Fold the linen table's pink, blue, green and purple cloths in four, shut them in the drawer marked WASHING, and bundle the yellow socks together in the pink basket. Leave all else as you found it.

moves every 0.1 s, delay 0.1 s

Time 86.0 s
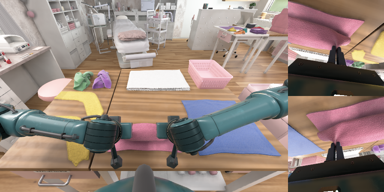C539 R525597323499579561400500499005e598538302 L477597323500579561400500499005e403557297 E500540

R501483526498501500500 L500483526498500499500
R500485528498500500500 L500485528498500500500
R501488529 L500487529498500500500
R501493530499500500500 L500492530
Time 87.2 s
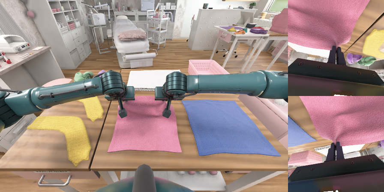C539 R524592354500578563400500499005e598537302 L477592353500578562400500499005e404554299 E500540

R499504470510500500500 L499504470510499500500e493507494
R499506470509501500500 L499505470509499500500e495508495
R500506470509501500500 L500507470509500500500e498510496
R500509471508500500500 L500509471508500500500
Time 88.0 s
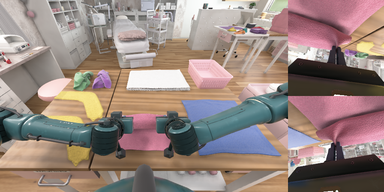C539 R524598329499559581400499500005e593544305 L477598329499558581400500499005e403565295 E500540

R499513475507500499500e444468522 L499514474507500500500
R500511480505501499500e452480516 L500512480506500500500
R501507486503501500500e467493508 L501508486504500500500
R501504493502500500500e484497504 L500504493
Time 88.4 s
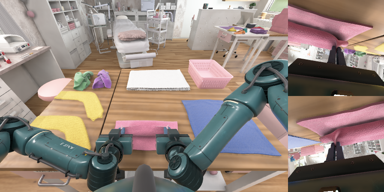C539 R524603319500551586400500500005e573535312 L477604319500550586400500499005e406571293 E500540

Re494500501
hold
L500500500
hold
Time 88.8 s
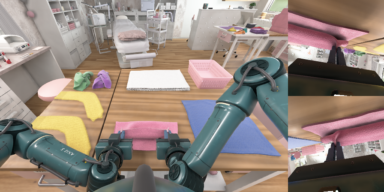C539 R525604318500549587400500499005e572535312 L477604318500550587400500499005e406572293 E500540

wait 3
R502496494496500501540 L497496494497500500540
R504492489493500501540 L495492489494500501540
R505491491492501500540 L495491491492500501540
L497494496495499500534
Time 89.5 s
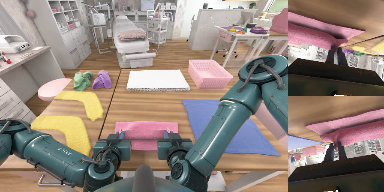C539 R526602315499555583400500499023e576532311 L476602315499555584400500499020e405571293 E500540

R501499500498500500500
L500500500500500500500
hold
hold
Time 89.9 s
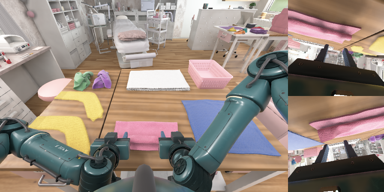C539 R526601315500558582400500500050e577531311 L476601315499558582400500499050e405570293 E500540

hold
hold
hold
hold
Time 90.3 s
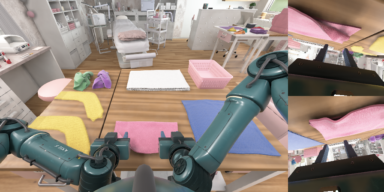C539 R526601315500558582400500500050e577531311 L475601315499557582400500499050e405570293 E500540

hold
hold
R502499503497500500500 L500498503496499499500
R505497507494500500500 L500496507493497498500
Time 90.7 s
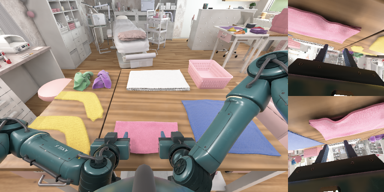C539 R527601316500559581400500500050e578530310 L476601315499559581400500498050e404570293 E500540

R510495510491501500500 L501493510489496497500e498490504
R513494510489500500500 L502492512487495495500e498489504
R515493510488500500500 L503491512486495495500
R515493510487500500500 L503492511485495495500
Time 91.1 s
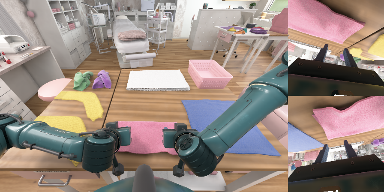C539 R532599320500570571400501500050e591521304 L476598320497573569401505490050e404566294 E500540

R515493510487500501500 L504493510485495495500
R516493509488500501500e532490476 L505494509485494495500
R517494507488500500500e532498477 L506495506485494495500
R518494506488500500500e528497477 L506496504486494495500
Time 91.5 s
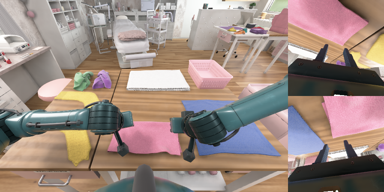C539 R538596324500582557400500500050e605516294 L478596324498586551402510480050e405565296 E500540

R519494505490500500500e523497478 L506498502489492495500e507493507
R519493504492500500500e522502479 L508499501491489496500e508488509
R520494503493500500500e523508479 L510500500493487496500e511487510
R522495502493500500500e521507479 L512500499494485496500e513490510
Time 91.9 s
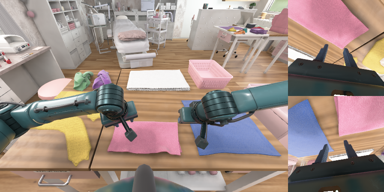C539 R546593325500589546400500500050e615517285 L481595324498593538408513464050e409561300 E500540

R523494502494500500500e518505479 L514500499494485496500e516489511
R524493502494500500500e518507479 L517500499494485496500e517487512
R525494502494500500500e517512480 L519500499494485496500e519487512
R526495501494500500500 L520499499494486496500e519488510
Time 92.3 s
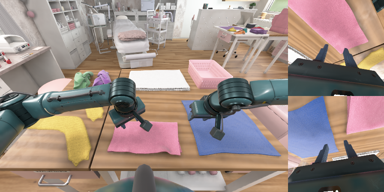C539 R556591326499593537400500499050e623520276 L488595324496596529419514443050e416556305 E500540

R526495502494500500500 L522500499494486496500e521487510
R526494502494500499500 L523500499494485496500e521489509
R526495501493501499500 L524500499494485496500e523495507
R527494501494501500500 L524499499494485496500
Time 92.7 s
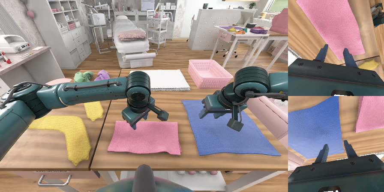C539 R567588327500596528400500500050e627522268 L498595324496598520434513426050e425551309 E500540

R527494501494500500500 L525500498494486496500
R527494502494500500500 L526500498494486496500
R526494502494500500500 L525500499494485496500
R526494502494500500500 L525501499495485497500
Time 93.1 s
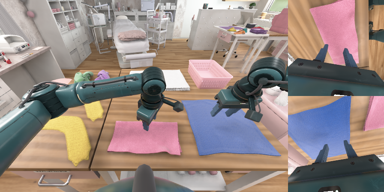C539 R579586328499598520400499499050e630525262 L509595323499599511453509412050e436554310 E500540

R526494502493500499500 L527504498496485498500
R525494503493500499500 L528507498496484499500
R525494503494500500500 L529512498496484499500
R526494503494500500500 L531516498497484499500
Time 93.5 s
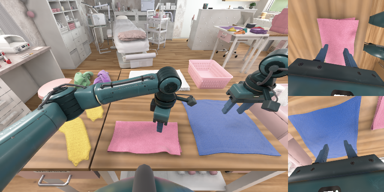C539 R590583329500599510400500499050e631526261 L521598323499600504475504403050e448556310 E500540

R526494503493500500500 L533520497497484499500
R525494503493501500500 L533520497497485499500
R520495502495501500500e498495503 L527517497498488499500
R514497501497500499500 L519511498499491500500
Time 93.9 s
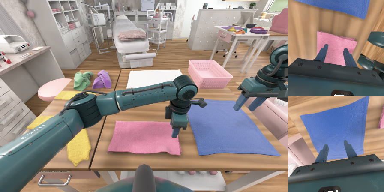C539 R600580331499600501400499500050e631525261 L534606322500600500496500400050e460560307 E500540

R507498501 L509505499
L503502500
R500500500500500500500 L500500501500500499500
L499500500
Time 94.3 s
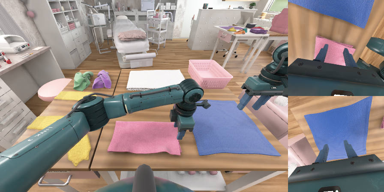C539 R601580331500600500400500500050e631524262 L536607322500600500500500400050e463561306 E500540

hold
hold
L500502500
L499505500
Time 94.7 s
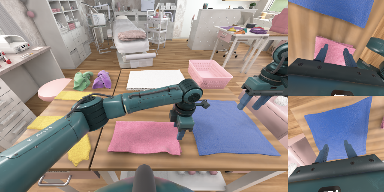C539 R601580331500600500400500500050e631524261 L536608322500600500500500400050e463561306 E500540

L498508500
L498509500
L497510500
L497510500
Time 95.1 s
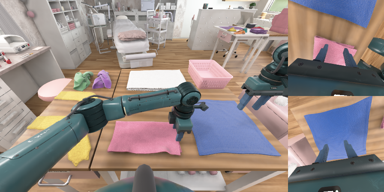C539 R601580331500600500400500500050e631524261 L535611322500600500500500400050e462563306 E500540

L498508499
L499505499
L499503500
Le500498501
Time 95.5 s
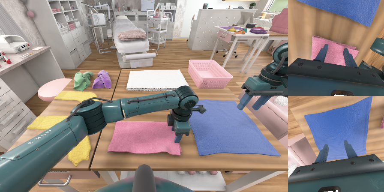C539 R601580331500600500400500500050e631524261 L534614321500600500500500400050e461565306 E500540

L500500500
hold
hold
L500501500
L500503500
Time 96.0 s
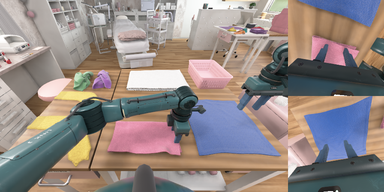C539 R601580331500600500400500500050e631524261 L534614321500600500500500400050e461564306 E500540

L500504500
L500504500
L500504500
L500504500
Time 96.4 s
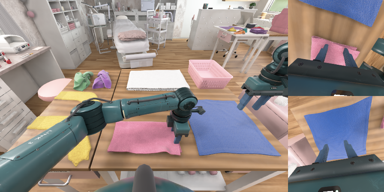C539 R601580331500600500400500500050e631524261 L534616321500600500500500400050e461565306 E500540

L500504500
hold
hold
L500503500500499500490
L500503500500499500490
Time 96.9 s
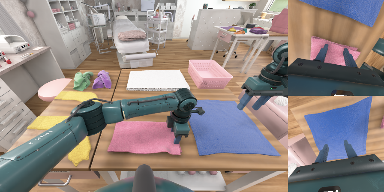C539 R601580331500600500400500500050e631524262 L534616322500600500500500400050e461565306 E500540

L500503500500500500490
L500503500500500501490
L500503500500500501490
L500503499499500500490
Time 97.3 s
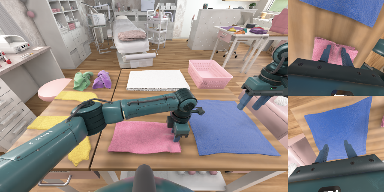C539 R601580331500600500400500500050e631524262 L534616322500600501501501400029e461565306 E500540

L500504499499500500490
L500504500500500500490
L499503500500500500490
L499503500500500500493
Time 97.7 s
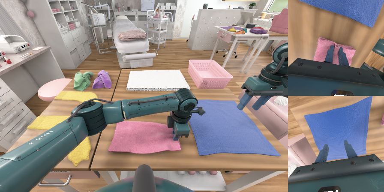C539 R601580331500600500400500500050e631524262 L535616322500600501501501400013e461565306 E500540

L499504500500500500493
L500504500500500500494
L500504500499500500495
L500504500499500501495
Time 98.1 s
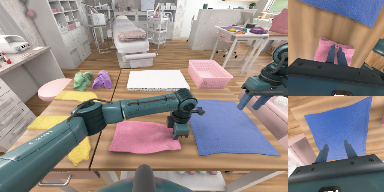C539 R601580331500600500400500500050e631524262 L535616322500600501500501400011e461565306 E500540

hold
L500503500500500500500
hold
hold
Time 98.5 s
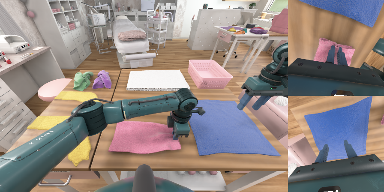C539 R601580331500600500400500500050e631524262 L535616322500600500500500400011e461565306 E500540

hold
L500504500
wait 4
L497497500500500499500
L494490500500500497500
L489482500500499495500e481503503
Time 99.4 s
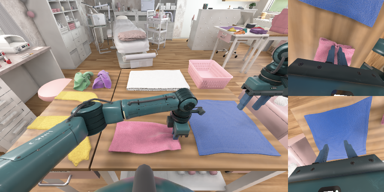C539 R601580331500600500400500500050e631524261 L534615321501600500500500400010e459565306 E500540

L486477501500499494500e478507501
L483476501500500492500e473508500
L481478501500500490500
L479480500500500489500
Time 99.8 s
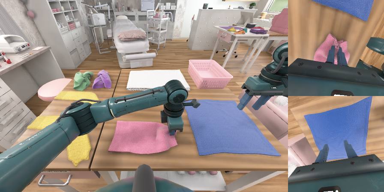C539 R601580331500600500400500500050e631524261 L528606321512599500501500400010e447568306 E500540

L478482500500500488500
L477484501500500487500
L476488501500499487500
L474493501500499486500
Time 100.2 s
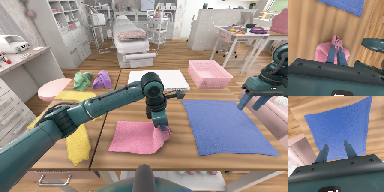C539 R601580331500600500400500500050e631524261 L518598321530595500501500400010e431572303 E500540

L473497500500500485500
L473499501500500485500
L473500501500500485500
L473500501500500485500
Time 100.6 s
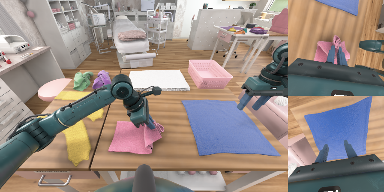C539 R601580331500600500400500500050e631524261 L507597321550587500501500400010e412578293 E500540

L473500501500500485500
L473501501500499485500
L473502501500499485500
L474505500500500485500e470503466
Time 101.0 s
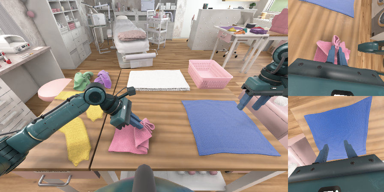C539 R601580331500600500400500500050e631524261 L495597321568573501501500400010e398582278 E500540

L475508501501500486500
L475511501501500486500
L477513501500500487500
L482512501500499490500
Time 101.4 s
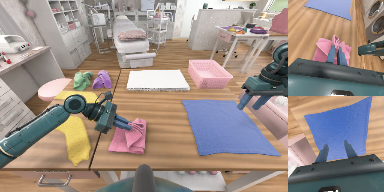C539 R601580331500600500400500500050e631524261 L484601321582557501500500400010e389583265 E500540

L487508501500499493500
L494504500
hold
L500500500
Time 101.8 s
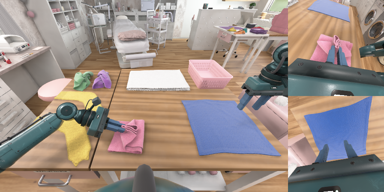C539 R601580331500600500400500500050e631524261 L480604321587550501501500400010e387584261 E500540

hold
hold
L500500500500500496500
L499499500500500492500
L499498500500500488500
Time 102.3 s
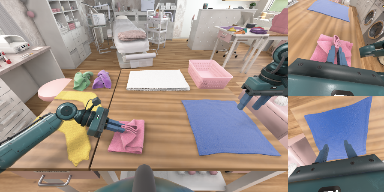C539 R601580331500600500400500500050e631524261 L480604321588547501501500400010e388585259 E500540

L499498500500500485500
L498498501500500483500
L497498501500499483500
L498498501500499484500
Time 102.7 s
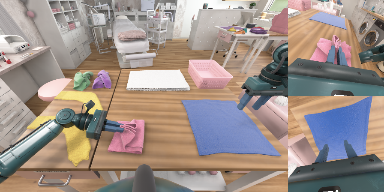C539 R601580331500600500400500500050e631524261 L479603321597526501501500400010e391591254 E500540

L498498501500500484500
L498498501500500487500
L499499500500500491500
hold
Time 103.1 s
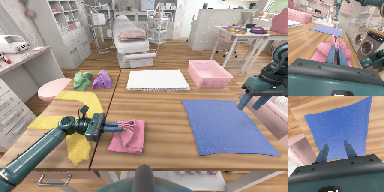C539 R601580331500600500400500500050e631524261 L479602321600506501501500400010e396597251 E500540

L500500500
hold
hold
L491499500500500501540
L482497500500500503540
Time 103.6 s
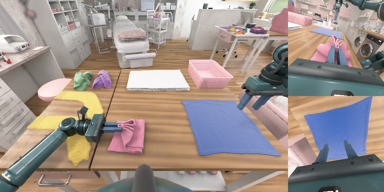C539 R601580331500600500400500500050e631524261 L478602321600504500500500400010e395596251 E500540

L476494500500500507540
L476491500500500511537
L481490500500500514500
L486489500500500515500
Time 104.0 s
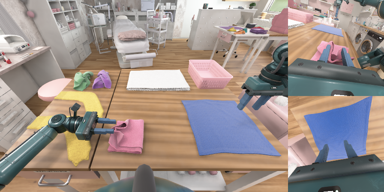C539 R601580331500600500400500500050e631524261 L468599321599516501501500400045e387588250 E500540

L491488500500500515500
L493487500500500514500
L496489499500501512500
L498492499500501508500
